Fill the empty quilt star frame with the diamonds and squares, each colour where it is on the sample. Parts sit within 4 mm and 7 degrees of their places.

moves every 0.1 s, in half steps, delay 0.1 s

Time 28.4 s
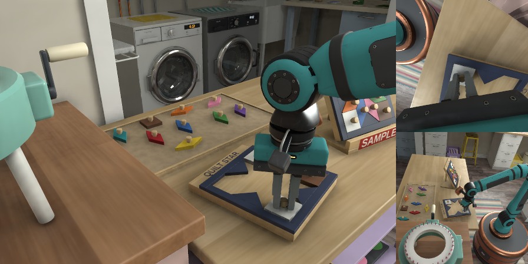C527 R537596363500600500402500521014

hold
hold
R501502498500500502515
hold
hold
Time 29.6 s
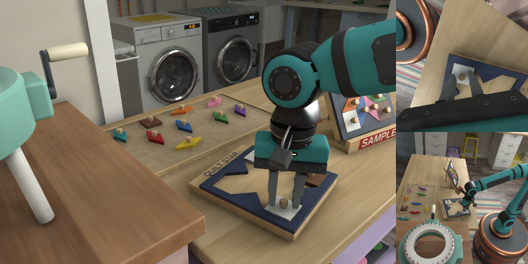C527 R536593364500600501402499521029

R437476589498512500500
R430492601498514500500
R427498606500514500500
R425502607502514500500
R425500607502514500500
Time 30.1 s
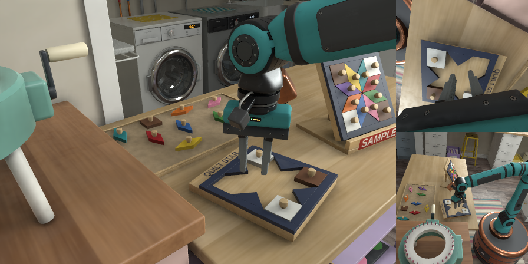C527 R524588381500600499405500530029

R425500607500514500500
R425500609500514500500
R425502609500512500500
R425502607502512501500
R425502607500512502500
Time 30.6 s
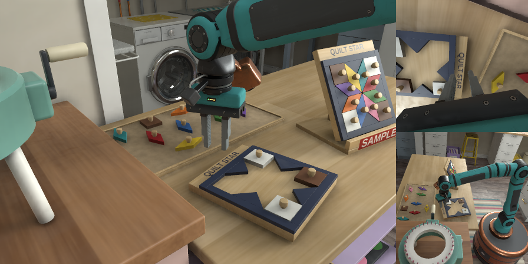C527 R506587407501600499408501540029

R425500607500514502500
R425502609500514502500
R427502608502514500500
R427502606502514500500
R425500607500514500500
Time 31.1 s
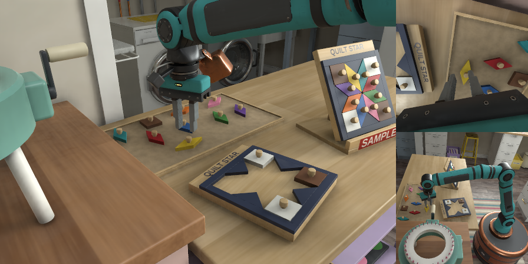C527 R491588428500600500412500548029

R425500607500512502500
R425502607500512502500
R427504606500512502500
R430508601500514502500
R438516591500514502500
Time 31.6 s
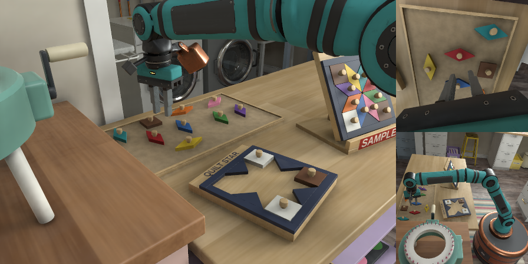C527 R475588451500600500417500556029

R456530564502512500500
R476538539502508500500
R491530514
R499516504500502502500
hold
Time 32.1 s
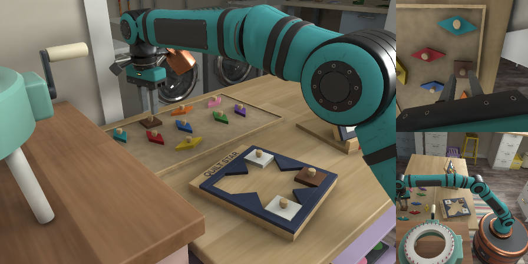C527 R466593464500600500422500562029

hold
hold
R501514498
R501528498
R501534498
